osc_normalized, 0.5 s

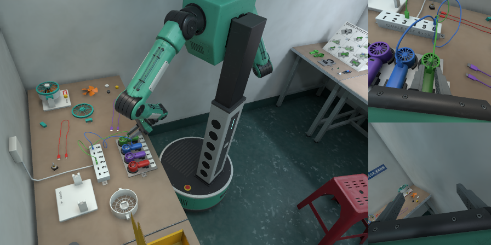R 352 -346 347, 83 55 -7, 51 -80 -30, 110. L 181 470 55, 31 77 -56, 93 -37 0, 22. Base. Camera -608 1101 1126, 42 -59 -69, -76 -64 9

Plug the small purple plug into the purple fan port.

[0.000, 0.000, 0.000, 0.000, 0.000, 0.000, -1.00, -0.036, -0.094, 0.131, 0.000, 0.000, 0.000, 0.60, 0.000, 0.000, 0.000]
